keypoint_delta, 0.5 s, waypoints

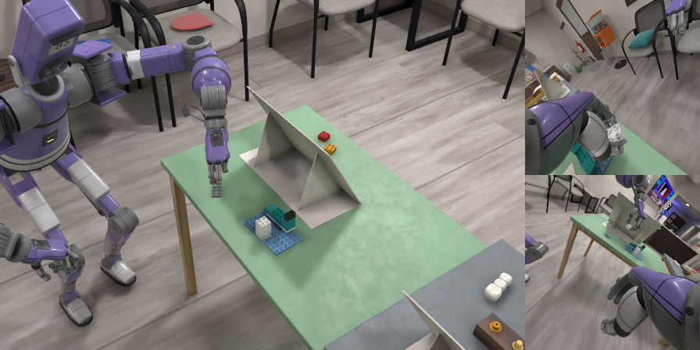R -519 1081 897, 0 100 0, 85 0 53, 36, tips 15 21 124, 24 73 126, 6 72 125, -10 40 66. L -142 1031 1203, 0 100 0, -13 0 99, 25, tips 15 -24 124, 23 -65 126, 6 -65 125, -10 -43 56. Base. Camera 1913, 0 65 76, 100 1 0

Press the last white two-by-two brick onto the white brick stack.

R500500501496500497503500501t500499500m500500500r500500500 L500500501502500484498500514t504466487i498518493m499515494r500500500 B503488499
